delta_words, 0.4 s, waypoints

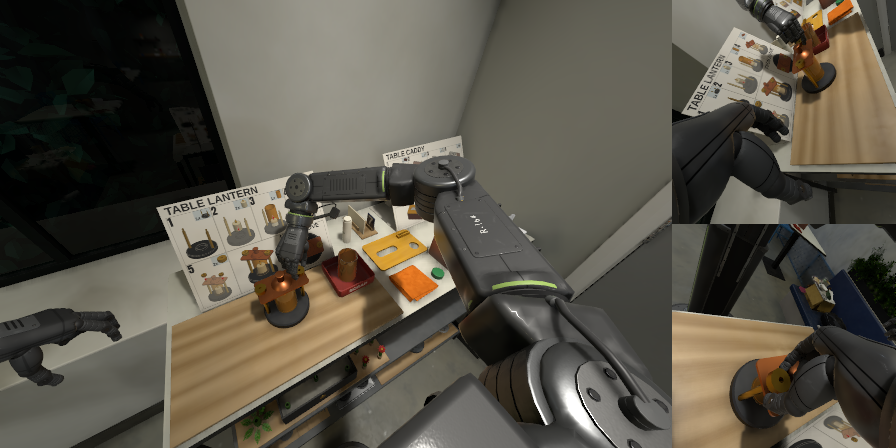R -91 451 360, 0 100 0, -31 0 -95, 18, tips 13 18 105, 12 61 105, 5 36 62, -9 34 55, -18 33 50. L -392 383 138, 1 100 0, -49 0 -87, 60, tips 13 -3 105, 20 -76 105, 5 -76 105, -9 -34 55, -18 -33 50. Base. Camera 589, 0 64 77, 100 0 0

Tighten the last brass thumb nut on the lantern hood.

R right 0 cw 4 close 18t500508500i500493500m500500500r500500500l500500500 L right 0 open 1t500500500i500500500m500500499r500500499l500500500 B500500500
